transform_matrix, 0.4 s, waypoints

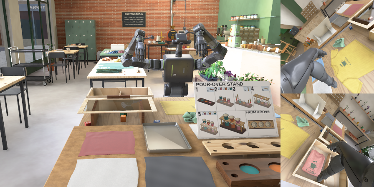R 478 -369 1151, 0 0 -100, 100 0 0, 96, tips 15 -12 123, 21 106 124, 4 106 125, -13 107 122, -28 104 102. L 520 72 1195, 0 0 -100, -100 0 0, 96, tips 15 12 123, 21 -106 124, 4 -106 125, -13 -107 122, -28 -104 102. Base. Camera 2424 -431 1391, -97 2 -26, 2 100 0
right matrix: 0.001 1.000 -0.001 0.478 1.000 -0.001 0.005 -0.369 0.005 -0.001 -1.000 1.151; gripper: 0.096; thumb: 0.015 -0.012 0.123; index: 0.021 0.106 0.124; middle: 0.004 0.106 0.125; ring: -0.013 0.107 0.122; little: -0.028 0.104 0.102
left matrix: 0.000 -1.000 -0.004 0.520 -1.000 0.000 0.002 0.072 -0.002 0.004 -1.000 1.195; gripper: 0.096; thumb: 0.015 0.012 0.123; index: 0.021 -0.106 0.124; middle: 0.004 -0.106 0.125; ring: -0.013 -0.107 0.122; little: -0.028 -0.104 0.102
base: 0.000 0.000 0.000

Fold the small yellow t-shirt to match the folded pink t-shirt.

right matrix: 0.000 1.000 -0.001 0.513 1.000 0.000 0.001 -0.330 0.001 -0.001 -1.000 1.137; gripper: 0.077; thumb: 0.015 0.002 0.125; index: 0.021 0.090 0.125; middle: 0.004 0.092 0.125; ring: -0.013 0.092 0.122; little: -0.027 0.095 0.107
left matrix: 0.001 -1.000 -0.002 0.551 -1.000 -0.001 0.000 0.092 0.000 0.002 -1.000 1.154; gripper: 0.076; thumb: 0.015 -0.002 0.124; index: 0.021 -0.090 0.125; middle: 0.004 -0.092 0.125; ring: -0.012 -0.092 0.122; little: -0.028 -0.095 0.107
